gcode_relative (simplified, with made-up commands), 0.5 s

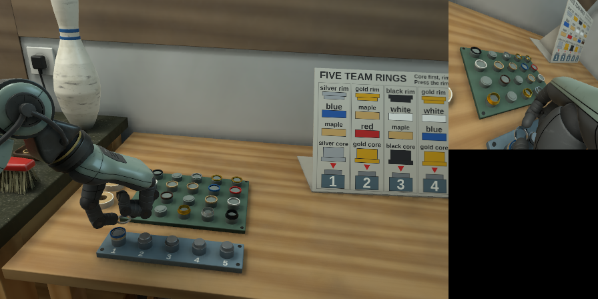R 365 -261 49, 0 1 -100, 48 -88 -1, 9, tips 22 35 129, 24 73 131, 8 53 80, -13 50 71. Camera -110 -392 414, 90 -7 -42, -6 -100 4

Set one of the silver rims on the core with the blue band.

G91 G1 X-10.0 Y6.4 Z-2.5 A0.2 B0.0 C9.9 S0.0
M100 (middle) 0.0 0.0 -2.4
M100 (ring) 0.0 1.0 -1.3
